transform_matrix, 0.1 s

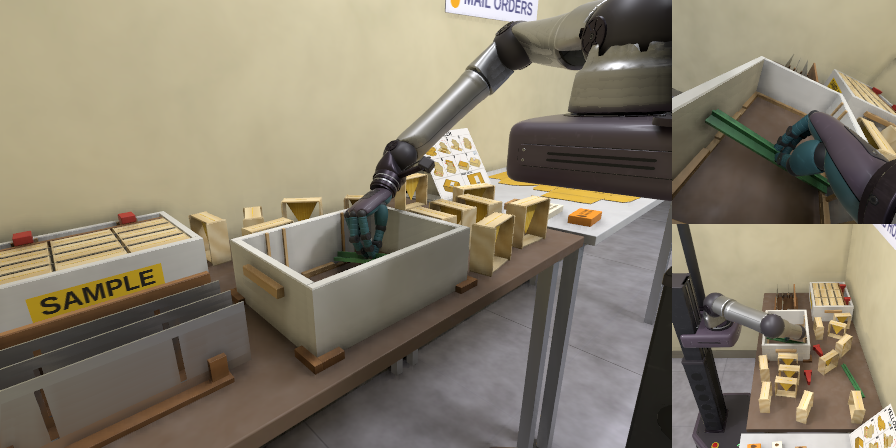R 398 178 847, -27 20 -94, 6 98 19, 0, tips 15 40 124, 23 53 126, 6 53 125, -10 43 56, -22 42 51. Base. Camera -129 680 1145, 75 -59 -31, -63 -78 -5
matrix: -0.961 0.064 -0.268 0.398 0.009 0.979 0.203 0.178 0.276 0.192 -0.942 0.847; gripper: 0.000; thumb: 0.015 0.040 0.124; index: 0.023 0.053 0.126; middle: 0.006 0.053 0.125; ring: -0.010 0.043 0.056; little: -0.022 0.042 0.051
base: 0.000 0.000 0.000

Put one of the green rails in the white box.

matrix: -0.983 0.045 -0.176 0.397 0.009 0.980 0.200 0.179 0.182 0.195 -0.964 0.834; thumb: 0.017 0.061 0.116; index: 0.021 0.042 0.121; middle: 0.005 0.043 0.120; ring: -0.011 0.043 0.056
